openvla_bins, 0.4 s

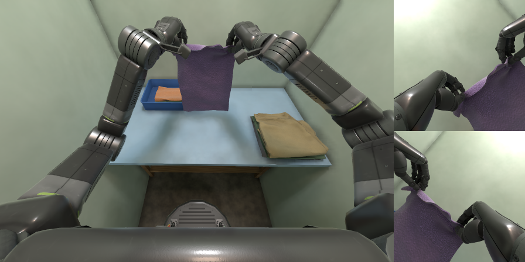R 122 -310 490, -26 -11 96, -26 -95 -18, 1, tips 13 44 122, 16 60 126, 3 59 126, -13 51 122, -28 53 109. L -56 -316 481, 22 -12 97, -22 96 17, 0, tips 19 -47 121, 24 -61 126, 4 -58 126, -12 -52 122, -27 -54 109. Base. Head 0 52. Camera 594, 0 -59 -80

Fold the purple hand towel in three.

101 122 132 128 128 128 0 128 128 128 128 128 128 128 128 128 128 128 128 128 128 128 102 120 129 128 128 128 0 128 128 128 128 128 128 128 128 128 128 128 128 128 128 128 128 128 128 128 128
